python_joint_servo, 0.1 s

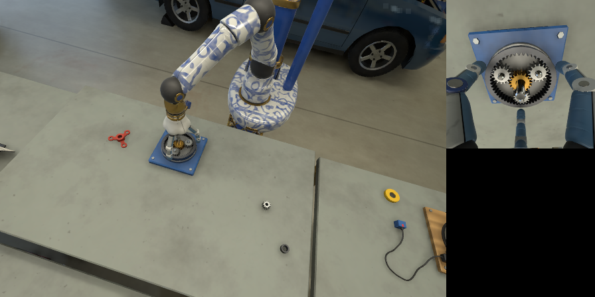R joints 11 29 -21 97 13 56 -94, 487 -216 67, 1 0 -100, 54 84 1, 128, tips 0 -71 147, 62 36 147, -63 37 147. Torso joints 511. Base. Camera 937 18 774, -56 -8 -82, -29 95 11
arm.servo_j([0.193, 0.513, -0.374, 1.685, 0.226, 0.982, -1.649])
arm.gripper.move(0.128)
arm.move_thumb(0.000, -0.071, 0.147)
arm.move_index(0.062, 0.036, 0.147)
arm.move_middle(-0.063, 0.037, 0.147)
torso.move(0.511)
base.move(0.000, 0.000, 0.000)

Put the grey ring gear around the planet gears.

arm.servo_j([0.188, 0.473, -0.381, 1.646, 0.203, 1.060, -1.632])
arm.gripper.move(0.135)
arm.move_thumb(0.000, -0.076, 0.147)
arm.move_index(0.066, 0.038, 0.147)
arm.move_middle(-0.067, 0.039, 0.147)
